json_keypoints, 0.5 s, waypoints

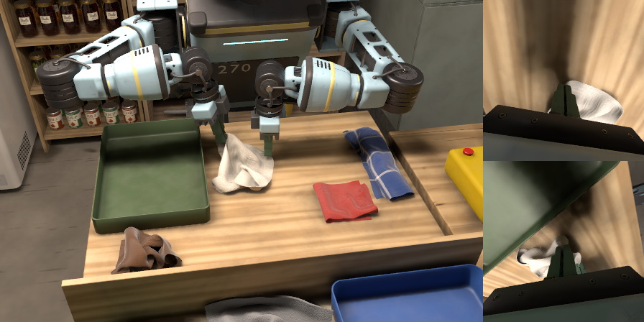R 339 -116 73, 6 24 -97, -91 42 5, 3. L 360 3 32, 0 0 -100, 99 -14 0, 2. Base. Camera 1396 -199 832, -78 10 -62, 14 99 -1
{"right": {"points": [332.6, -144.1, 189.8, 349.7, -120.4, 72.8, 329.0, -110.9, 73.9]}, "left": {"points": [359.9, 3.3, 151.6, 370.5, 1.2, 31.5, 348.8, 4.3, 31.6]}, "base": [0.0, 0.0, 0.000]}

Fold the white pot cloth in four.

{"right": {"points": [344.8, -135.9, 206.4, 359.4, -117.6, 88.2, 338.1, -110.5, 88.8]}, "left": {"points": [366.0, 11.2, 181.1, 376.7, 8.6, 61.2, 355.9, 11.6, 61.1]}, "base": [0.7, 0.0, 0.000]}
